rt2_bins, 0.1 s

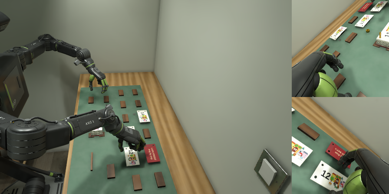R 581 -218 889, 0 0 -100, 100 0 0, 61, tips 15 9 124, 24 84 125, 6 84 125, -10 40 66, -21 39 60. L 439 249 923, -9 -18 -98, -89 45 0, 60, tips 15 -9 124, 24 -84 125, 6 -84 125, -10 -40 66, -21 -39 60. Base. Camera 482 -882 1587, 19 82 -53, 98 -19 6

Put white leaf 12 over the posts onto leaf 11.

0 129 127 123 128 128 128 93 128 128 128 128 128 128 128 128 128 128 128 128 128 128 128 128 128 128 128 128 128 96 128 128 128 128 128 128 128 128 128 128 128 128 128 128 128 128 128 128
